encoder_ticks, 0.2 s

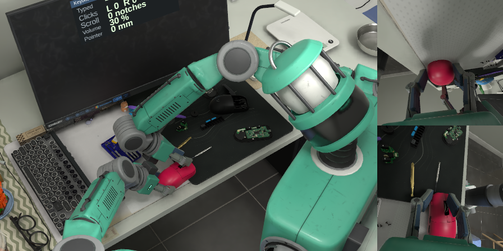R joints 101 -13 43 60 -47 -97 -16, 463 -64 790, -41 -52 -75, -90 38 23, 33. L joints 90 28 68 95 -56 -41 -60, 470 28 772, -17 -61 -77, 96 -27 0, 54. Torso joints 229. Base. Camera -86 709 2050, 37 -53 -76, -83 -56 -1
3197,1895,2541,2733,1512,939,1862,33,3072,2369,2822,3134,1408,1583,1364,54,229,0,0,2048

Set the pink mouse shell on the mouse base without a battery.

3200,1892,2541,2715,1513,926,1850,33,3072,2368,2821,3134,1407,1583,1365,49,229,0,0,2048
